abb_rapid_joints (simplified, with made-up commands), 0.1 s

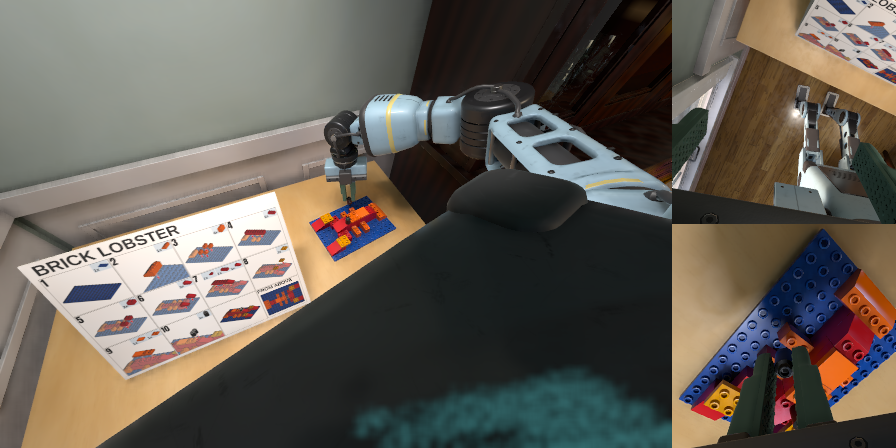R joints 102 45 -103 73 -87 78 -113, 530 -358 78, -18 -2 -98, -62 -77 13, 14. L joints 11 140 44 84 -40 112 -150, 371 332 633, 0 0 -100, 0 -100 0, 110. Torso joints 448. Base. Head -35 54. Camera 149 -42 613, 48 -34 -81, -58 -82 0
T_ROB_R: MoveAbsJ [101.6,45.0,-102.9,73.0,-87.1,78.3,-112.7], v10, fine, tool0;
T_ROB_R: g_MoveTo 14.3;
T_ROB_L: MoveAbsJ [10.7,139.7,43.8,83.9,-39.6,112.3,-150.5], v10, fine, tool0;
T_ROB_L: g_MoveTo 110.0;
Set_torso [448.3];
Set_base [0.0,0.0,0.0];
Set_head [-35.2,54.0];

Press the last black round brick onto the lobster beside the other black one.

T_ROB_R: MoveAbsJ [102.7,44.0,-103.9,77.7,-89.4,81.1,-122.9], v200, fine, tool0;
T_ROB_R: g_MoveTo 0.3;
Set_base [-0.1,0.0,0.0];
